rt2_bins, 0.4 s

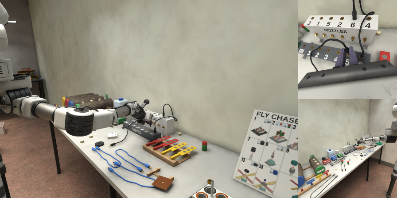R 887 -99 99, 72 30 -62, 38 -92 0, 13. Base. Camera 192 -1002 504, 60 77 -22, 78 -62 -4

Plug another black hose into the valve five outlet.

0 128 129 114 129 127 128 255 128 128 128
